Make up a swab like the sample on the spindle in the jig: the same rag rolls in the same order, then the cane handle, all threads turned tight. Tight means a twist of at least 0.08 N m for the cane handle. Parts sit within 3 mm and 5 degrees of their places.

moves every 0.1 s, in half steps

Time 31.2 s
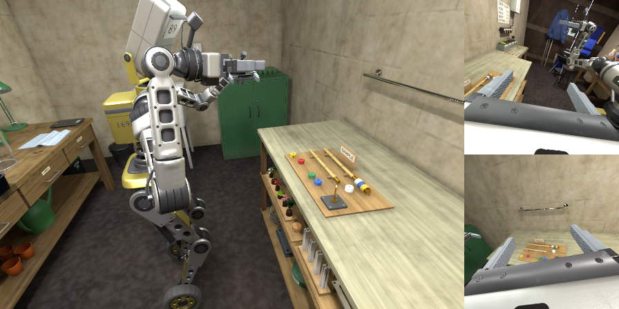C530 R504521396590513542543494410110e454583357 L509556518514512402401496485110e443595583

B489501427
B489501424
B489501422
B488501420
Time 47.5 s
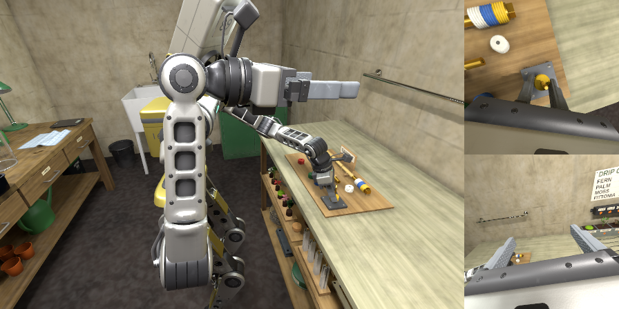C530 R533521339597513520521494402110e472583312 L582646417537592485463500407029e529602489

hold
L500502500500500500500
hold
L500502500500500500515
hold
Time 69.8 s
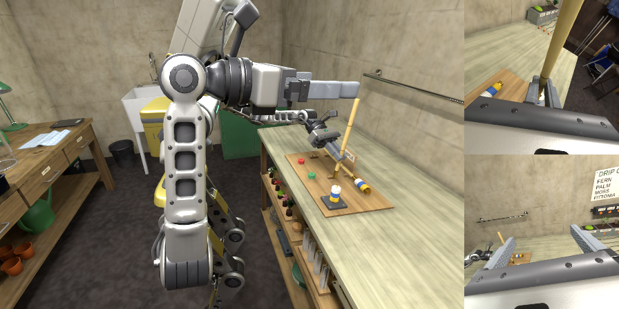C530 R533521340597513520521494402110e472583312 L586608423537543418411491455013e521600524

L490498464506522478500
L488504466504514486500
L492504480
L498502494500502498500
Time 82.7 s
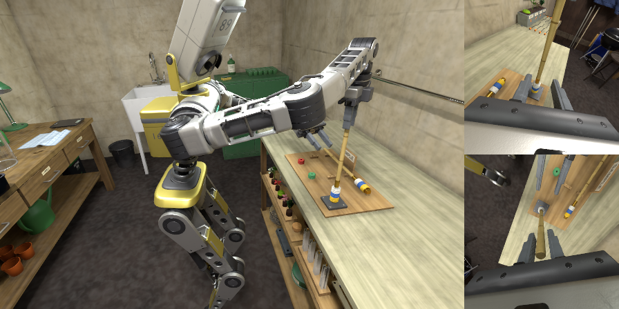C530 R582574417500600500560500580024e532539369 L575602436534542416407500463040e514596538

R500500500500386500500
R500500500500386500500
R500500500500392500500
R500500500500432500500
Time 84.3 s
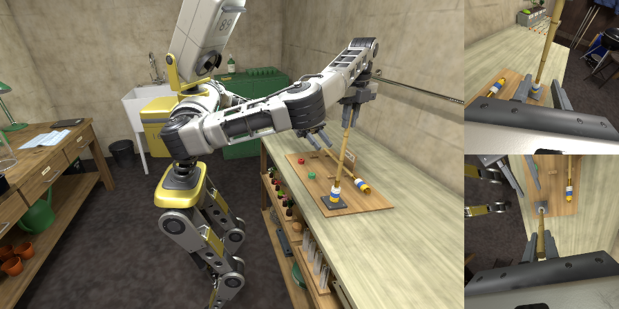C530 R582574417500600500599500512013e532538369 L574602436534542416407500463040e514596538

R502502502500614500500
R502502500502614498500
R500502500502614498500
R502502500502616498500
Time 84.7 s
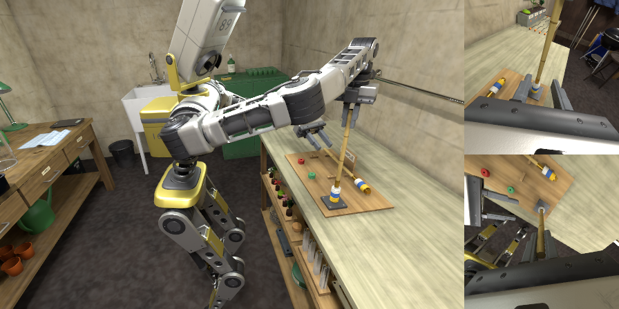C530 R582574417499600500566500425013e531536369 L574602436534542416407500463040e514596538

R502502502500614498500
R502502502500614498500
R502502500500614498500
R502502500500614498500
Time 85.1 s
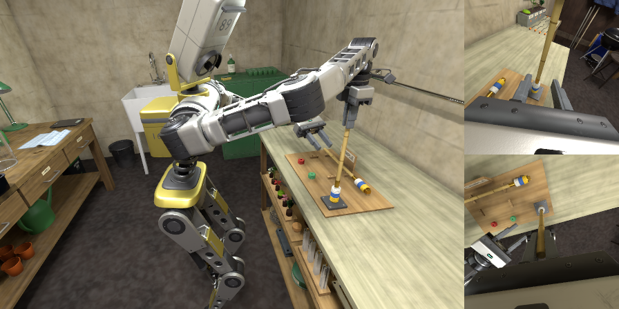C530 R582575417499600500496500400013e531535369 L574602436534542416407500463040e514596538

R504502500500614498500
R502502500500614498500
R502502498500616498500
R502502498500616498500
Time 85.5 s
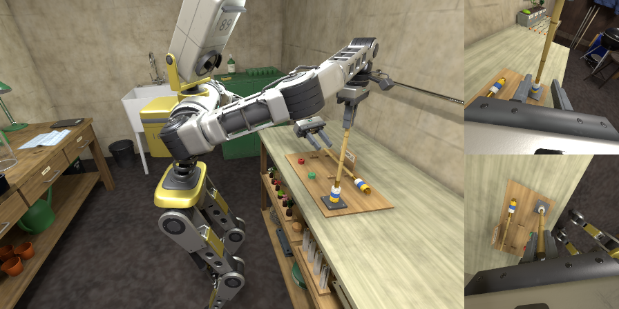C530 R582575417499600500421500439013e530533369 L574602436534542416407500463040e514596538

R502502500500614498500
R502502500500614500500
R502502500500606500500
R502502500500566500500
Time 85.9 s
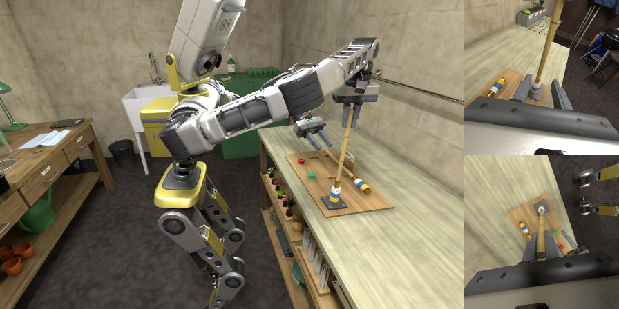C530 R582575417500600501402499518013e529532369 L575602436534542416407500463040e514596538

hold
hold
R500502500500500498500
hold
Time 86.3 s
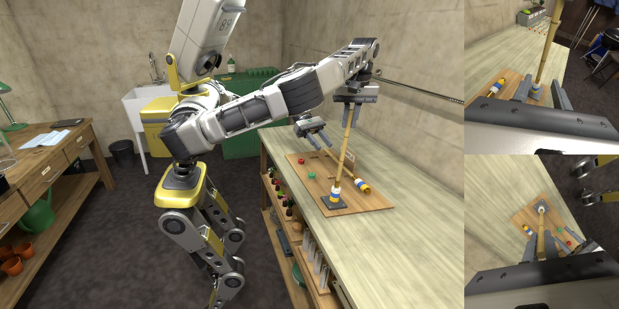C530 R582575417500600500404500528013e529531369 L574602436534542416407500463040e514596538

hold
R502502500500498500511
R502502500500488500500
R500502500500448498500
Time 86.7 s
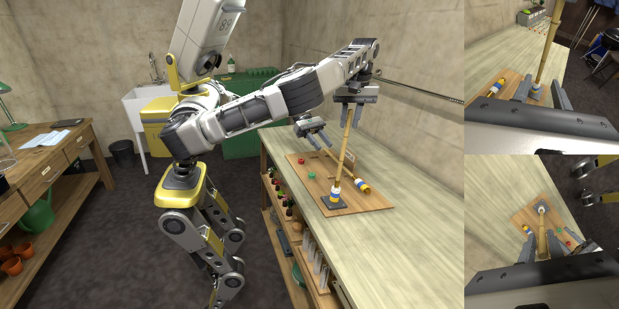C530 R582575417499600500403499525024e529532369 L575602436534542416407500463040e514596538

R500498500500406498500
R500498500498388500500
R500500502498384500500
R500500500500384500500
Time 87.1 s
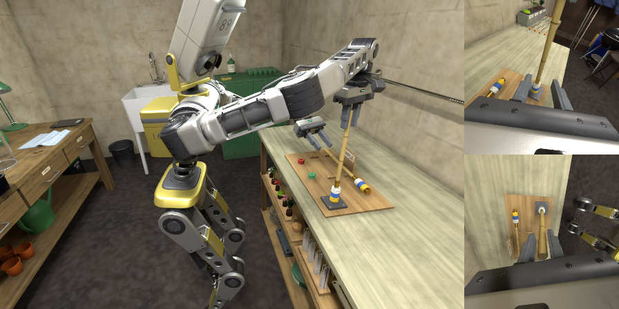C530 R582575418500600500414500450024e530533369 L575602436534542416407500463040e514596538

R500500498500384500500
R500500498500384500500
R500500502500382500500
R500500500500384500500
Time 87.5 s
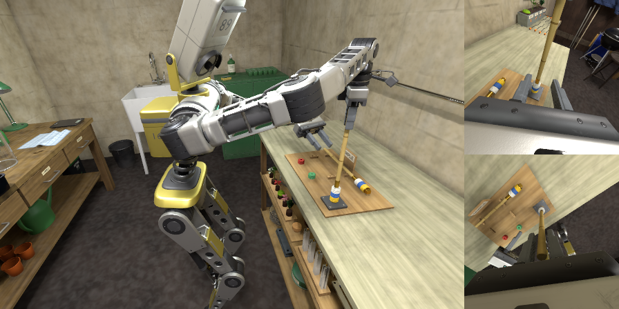C530 R582575417500600500485500401024e531535369 L575602436534542416407500463040e514596538

R500500500500384500500
R500502500500384500500
R500500500500384500500
R500500500500384500500
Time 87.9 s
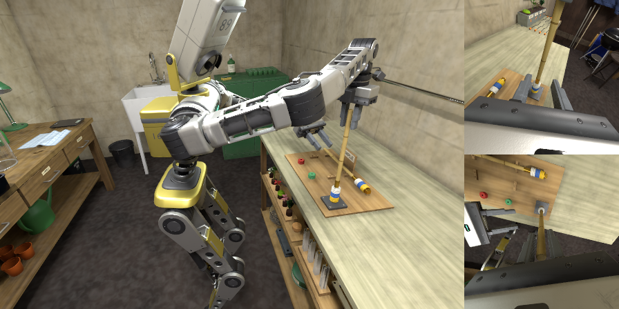C530 R582575417500600499566500425024e531537369 L575602436534542416407500463040e514596538

R500500500502384500500
R500500500500382500500
R500500500500382500500
R500500502500384500500
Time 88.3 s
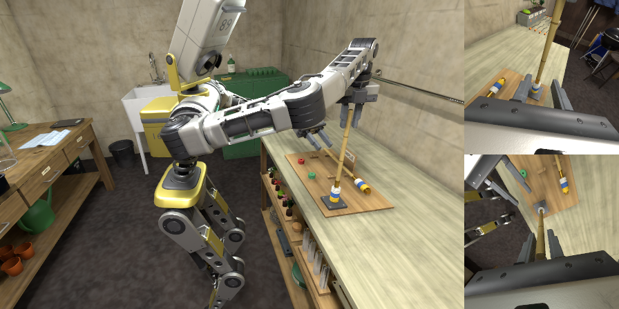C530 R582575417500600500600500504024e532538369 L575602436534542416407500463040e514596538

R500500500500384500500
R500500500500384500500
R500500500500384500500
R500500500500384500500
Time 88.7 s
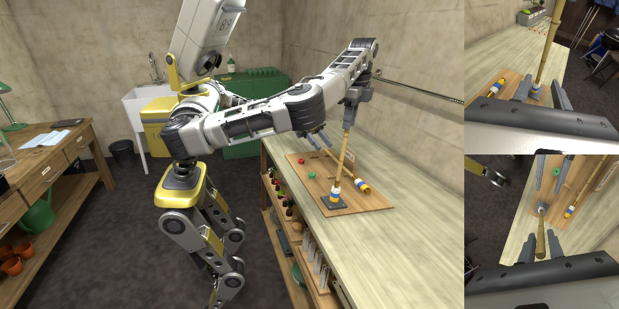C530 R582575417500600500560500580024e532540369 L575602436534542416407500463040e514596538

R500502500500384500500
R500502500500384500500
R500500500500390500500
R500498500500430500500
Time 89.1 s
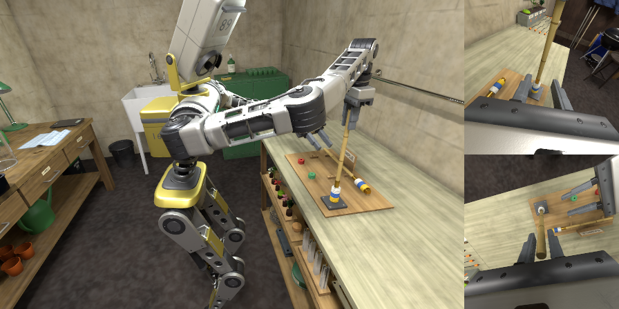C530 R582575417500600500479500598024e532541369 L575602436534542416407500463040e514596538

R500500500500476500476
R500500500500510500500
R500500500500532500500
R500500500500566500500
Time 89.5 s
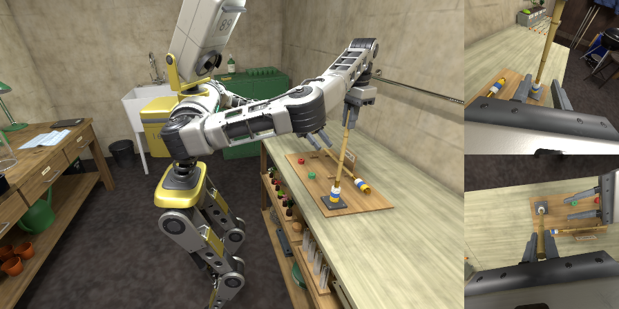C530 R582575417500600500479500598013e532541369 L575602436534542416407500463040e514596538

R500500500500598500500
R500500500500612500500e496488498
R500500500500614500500
R500500500500614500500
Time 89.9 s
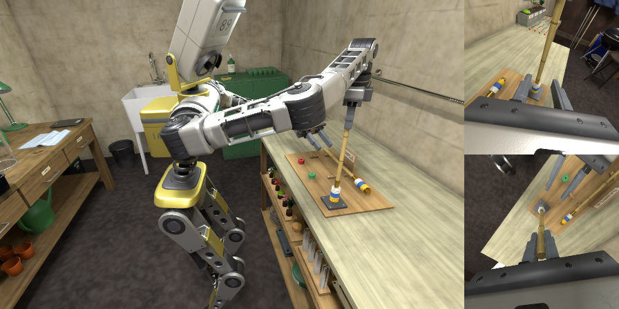C530 R582575417500600500555500584013e532539369 L575602436534542416407500463040e514596538

R500500500500614500500
R500500500500614500500
R500500500500614500500
R500500500500614500500
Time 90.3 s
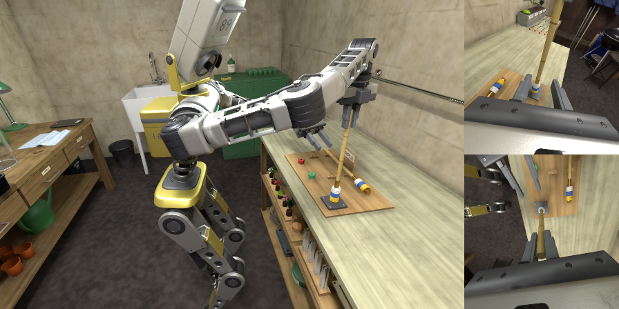C530 R582575417500600500599500512013e532538369 L575602436534542416407500463040e514596538

R500500500500614500500
R500500500500614500500
R500500500500614498500
R500500500500614498500
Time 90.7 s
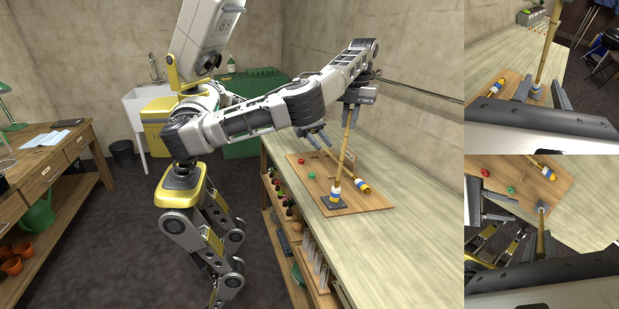C530 R582575417499600499574500433013e531537369 L575602436534542416407500463040e514596538

R502500500500614498500
R502500500500614498500
R502500502500614498500
R502500500500614498500
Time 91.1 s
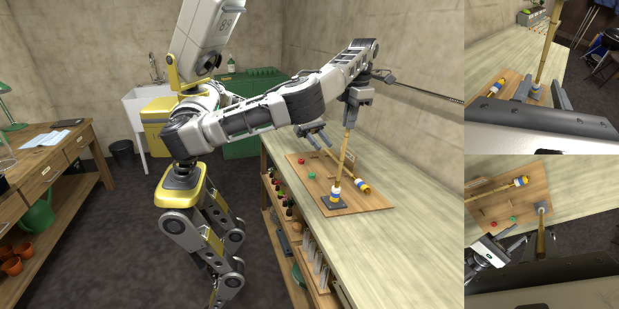C530 R582575417499600500496500400013e531536369 L575602436534542416407500463040e514596538

R502500500500616498500
R502500500500616498500
R502500500500614498500e494486498
R500500500500614498500
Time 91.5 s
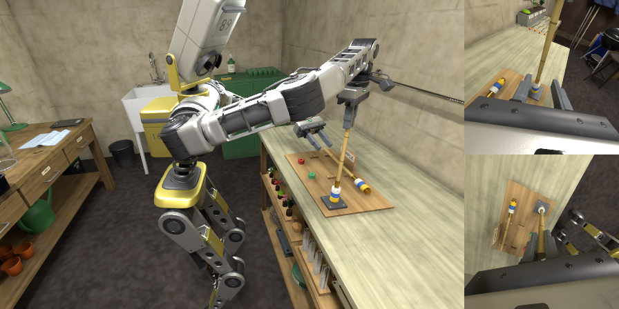C530 R582575417499600500421499438013e530534369 L575602436534542416407500463040e514596538

R500500500500614498500
R502500500500614500500
R502500500500606500500
R500500500500566498500
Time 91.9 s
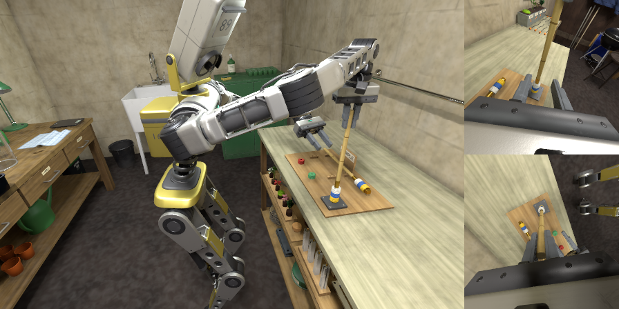C530 R582575417499600500402499518013e529532370 L575602436534542416407500463040e514596538

R500500500500524498500
hold
hold
R500500500500498500511
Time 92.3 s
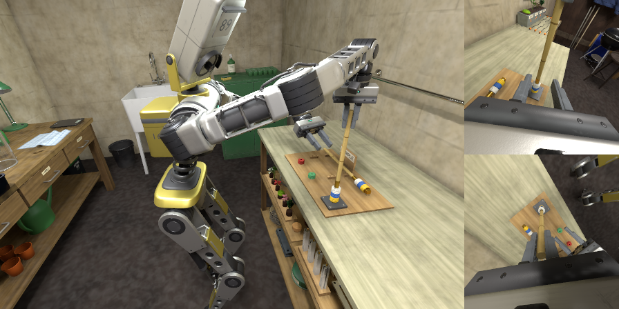C530 R582575417500600500404500528013e529531369 L575602436534542416407500463040e514596538

R500500500500488500500
R500500500500448498500
R500500500500408498500
R500500500500388500500
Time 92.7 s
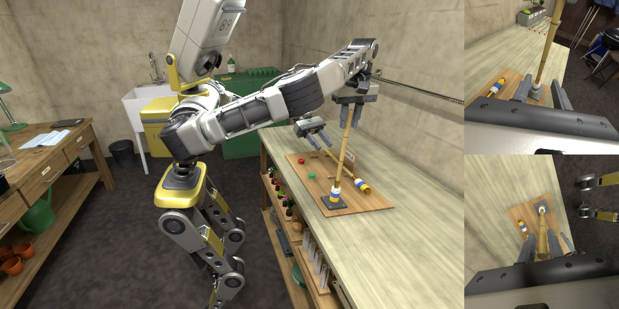C530 R582575417500600500400500491024e530532369 L575602436534542416407500463040e514596538

R500502500500384500500
R500502500500384500500
R500500500500384500500
R500500500500384498500
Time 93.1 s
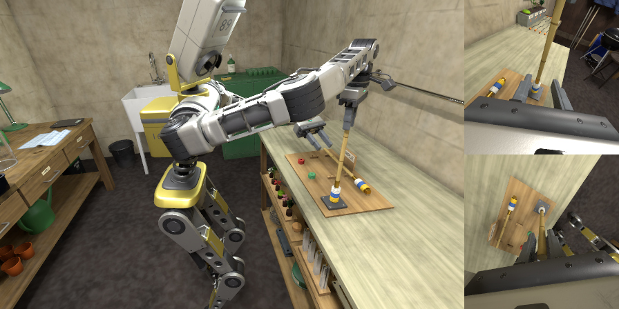C530 R582575417499600500444500417024e531535369 L575602436534542416407500463040e514596538

R500500500500384498500
R500500500500382500500
R500500502500382500500
R500500500500384500500
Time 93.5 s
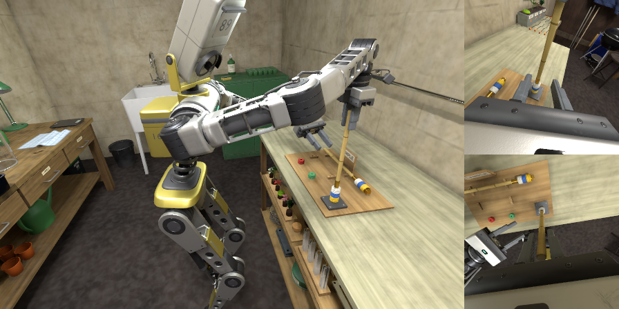C530 R582575418500600500529500404024e531537369 L575602436534542416407500463040e514596538

R500500498500384498500
R500500500500384498500
R500500500500384500500
R500500502498384500500
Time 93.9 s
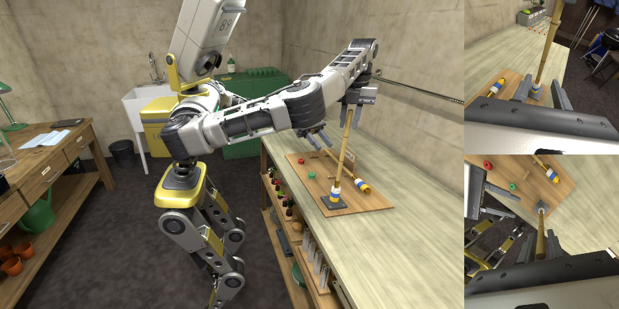C530 R582575417500600500592500461024e532538369 L575602436534542416407500463040e514596538

R500500500500384500500
R500500500500384500500
R502500498500384500500
R500500500500384500500
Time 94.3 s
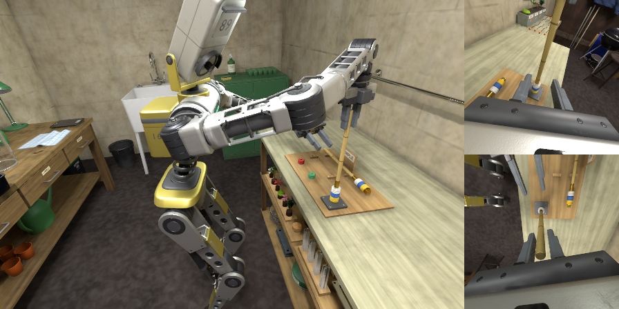C530 R582575417500600500589500546024e532539369 L575602436534542416407500463040e514596538

R500500502500384500500
R500500500500382500500
R500500500500382500500
R500500500500384500500
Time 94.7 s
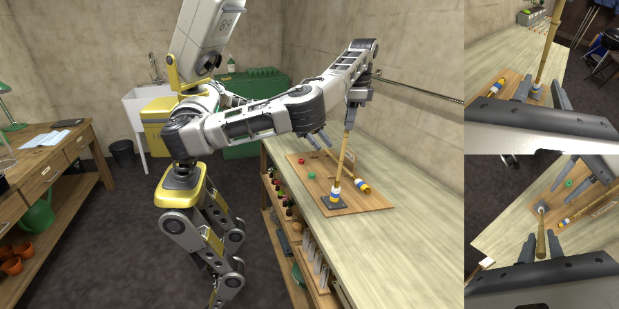C530 R582575417500600500520500598024e532540369 L575602436534542416407500463040e514596538

R500500500500392500500
R500500500500432500500
R500500500500478500476
R500500500500508500500
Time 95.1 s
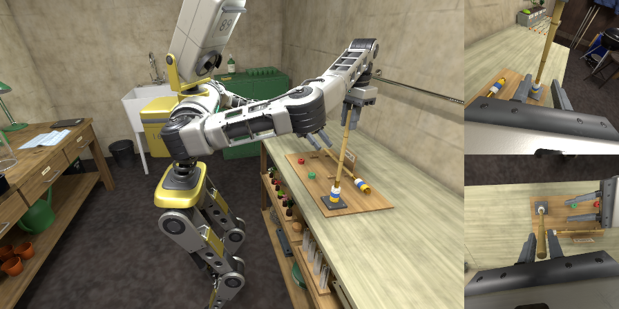C530 R582575417500600500469500595013e532541369 L575602436534542416407500463040e514596538

R500500500500530500500
R500500500500566500500
R500500500500598500500
R500500500500612500500e496492496
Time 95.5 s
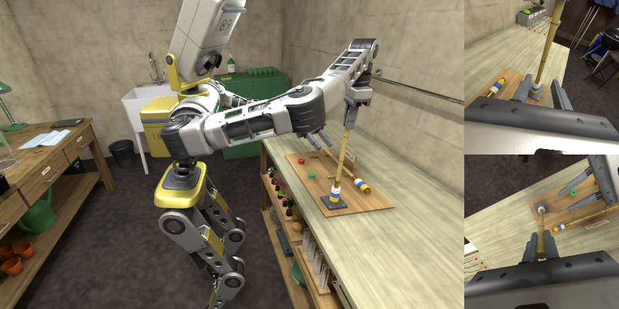C530 R582575417500600500515500599013e532541369 L575602436534542416407500463040e514596538

R500500500500614500500
R500500500500614500500
R500500500500614500500
R500500500500614500500
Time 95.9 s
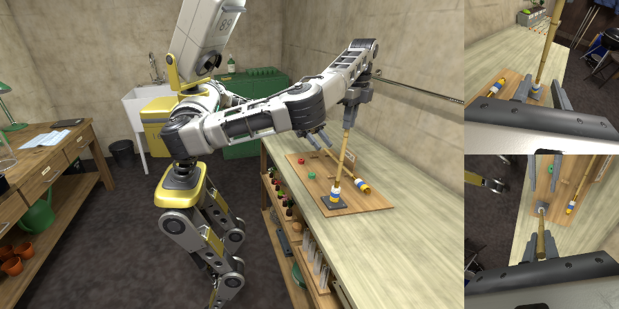C530 R582575417500600500590500543013e532539369 L575602436534542416407500463040e514596538

R500500500500614500500
R500500500500614500500
R500500502500614500500
R500500502500614498500
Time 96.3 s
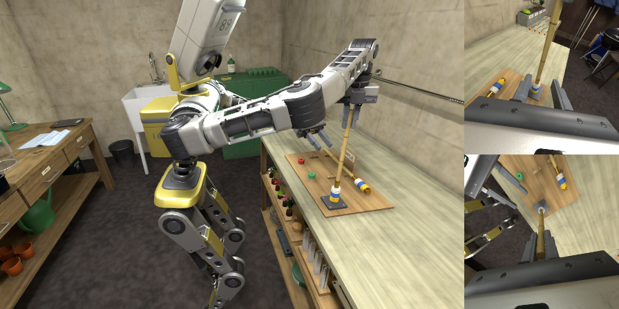C530 R582575417499600499595500470013e532538369 L575602436534542416407500463040e514596538

R500500500502614498500
R502500500502616498500e496488496
R502500500502614498500
R502500502500614498500
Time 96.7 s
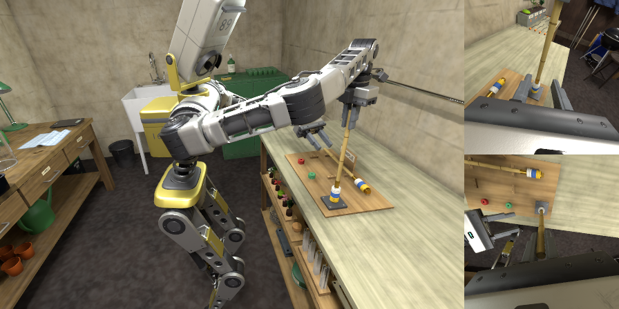C530 R582575417499600500529500404013e531536369 L574602436534542416407500463040e513596538

R502502500500614498500
R502502500500614498500
R502502500500614498500
R502502500500614498500
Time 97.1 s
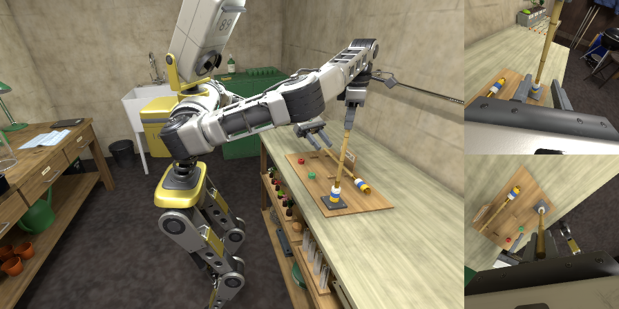C530 R582575417499600500455500411013e531535369 L574602436534542416407500463040e514596538

R502502500500614498500
R502502500500614498500
R502502500500614498500
R502502500500616500500
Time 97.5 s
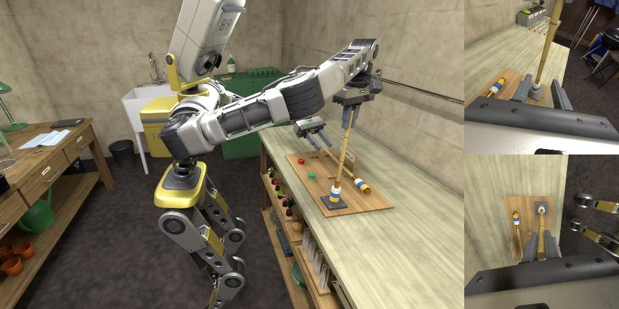C530 R582575417500600500403500477013e530533369 L574602436534542416407500463040e514596538

R502502500500608500500
R500500500500566498500
R500500500500522498500
hold
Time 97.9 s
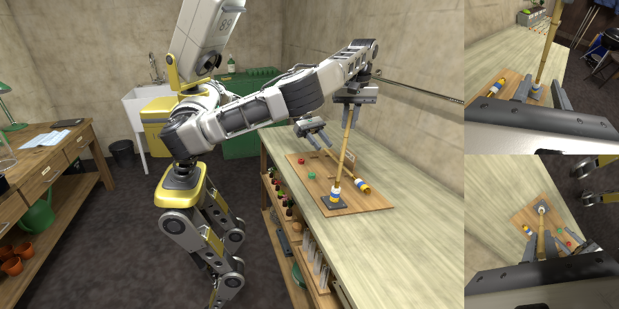C530 R582575417500600500404500528013e530532369 L575602436534542416407500463040e514596538

hold
R500500500500498500511
R500500500500490500500
R500500500500450498500
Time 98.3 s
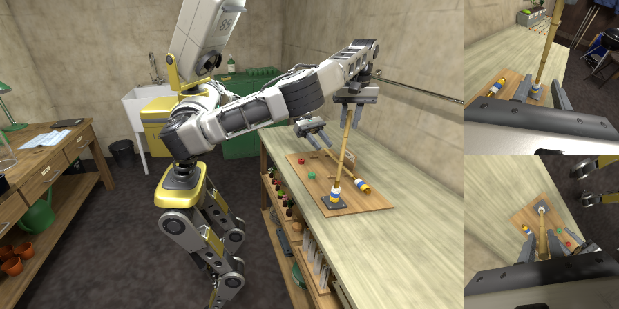C530 R582575417499600500403499525024e530532369 L575602436534542416407500463040e514596538

R500500500500408498500
R500500500500390500500
R500500500500386500500
R500500502500384500500
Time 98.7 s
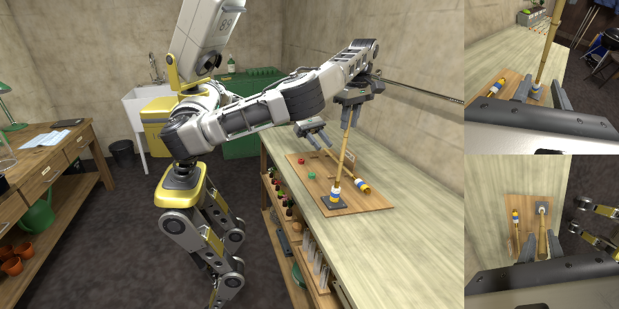C530 R582575417500600500413500450024e530534369 L575602436534542416407500463040e514596538

R500502500500384498500
R500500500500386498500
R500500498500386500500
R500500500500384500500
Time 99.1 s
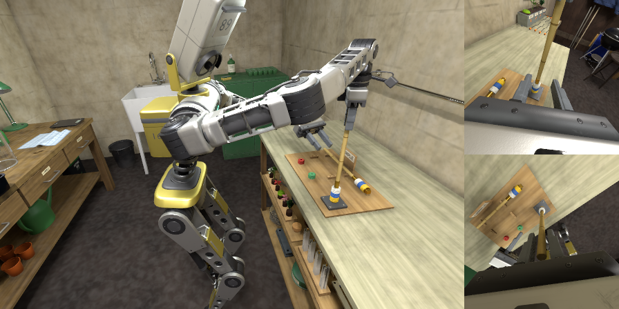C530 R582575417500600500482500402024e531536369 L575602436534542416407500463040e514596538

R500502502500384500500
R500500500498386500500
R500500500500386498500
R500500500500384500500
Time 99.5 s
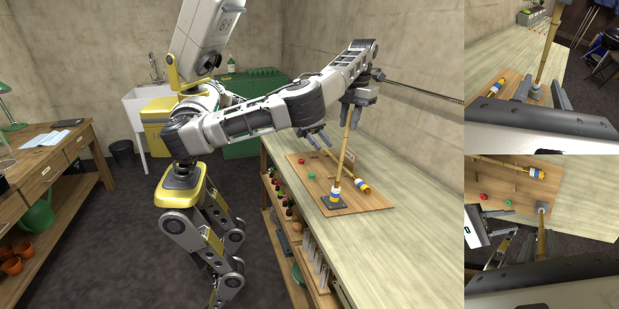C530 R582575418500600500564500423024e531538369 L575602436534542416407500463040e514596538

R500500498500384500500
R500500500500386500500
R500500500500386500500
R500500500500386500500
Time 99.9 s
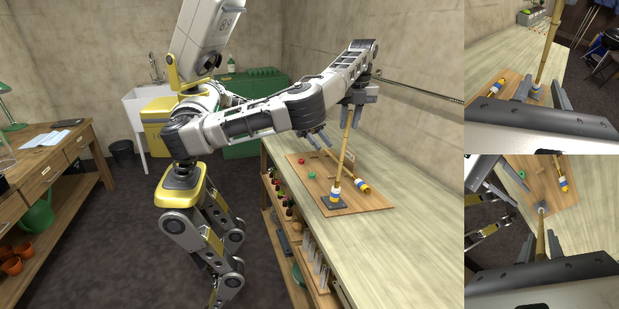C530 R582575417500600500600500500024e532539369 L575602436534542416407500463040e514596538

R500500500500384500500
R500500500500384500500
R500500500500386500500
R500500500500386500500
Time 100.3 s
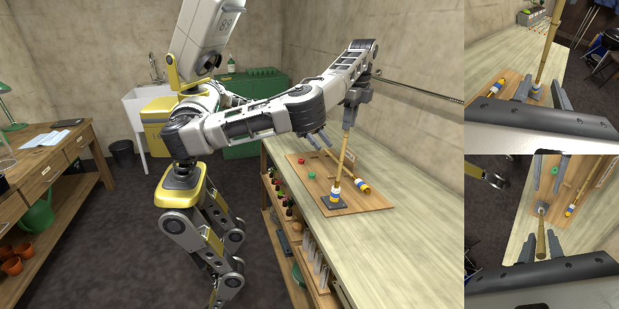C530 R582575417500600500564500576024e532540369 L575602436534542416407500463040e514596538

R500500500500392500500
R500500500500432500500
R500500500500478500476
R500500500500508500500
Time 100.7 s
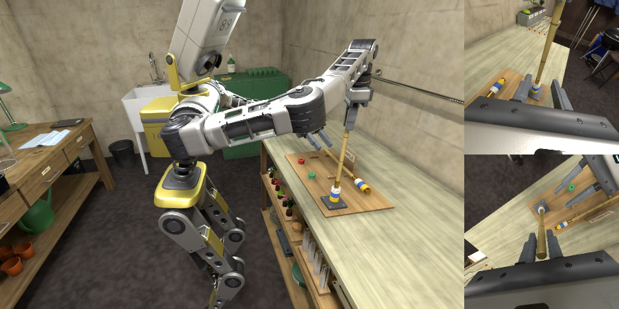C530 R582575417500600500519500598013e532541369 L575602436534542416407500463040e514596538

R500500500500530500500
R500500502500566500500e498488502
R500500502500596500500
R500500500500610500500
